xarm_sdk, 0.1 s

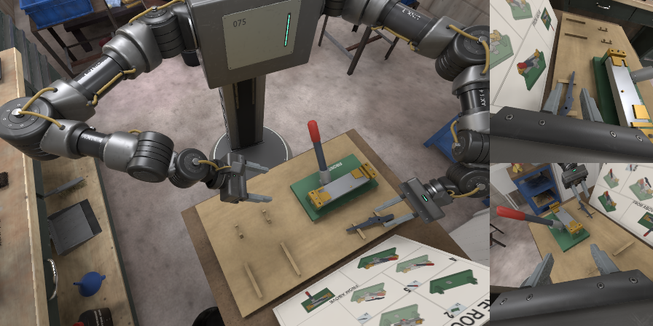R 504 -126 171, 21 79 -57, 97 -26 0, 70. L 669 167 80, 2 -80 -60, -100 -2 1, 34. Camera 719 -231 752, -45 12 -89, 32 95 -4
right.set_servo_cartesian([504.0, -126.2, 170.5, -179.9, -54.9, 74.8])
right.set_gripper_position(543)
left.set_servo_cartesian([669.4, 167.0, 79.9, 179.4, -52.9, -88.1])
left.set_gripper_position(265)

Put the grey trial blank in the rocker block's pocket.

right.set_servo_cartesian([504.1, -126.2, 170.6, -179.8, -54.9, 74.7])
left.set_servo_cartesian([668.1, 161.0, 67.7, 179.8, -52.9, -88.5])
